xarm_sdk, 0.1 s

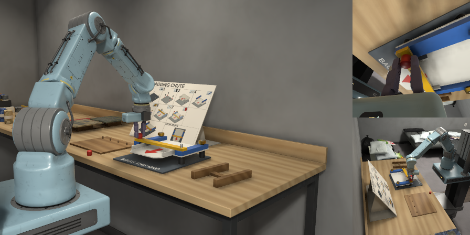R 571 226 86, 0 0 -100, 98 -18 0, 19. Base. Camera -348 -861 379, 71 69 -16, 70 -71 1
arm.set_servo_cartesian([570.8, 225.7, 85.6, -179.9, 0.0, 79.5])
arm.set_gripper_position(220)
base.move(0.0, 0.0, 0.0)

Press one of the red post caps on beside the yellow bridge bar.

arm.set_servo_cartesian([571.4, 225.0, 73.9, -180.0, 0.3, 79.6])
arm.set_gripper_position(0)
base.move(0.0, 0.1, 0.0)
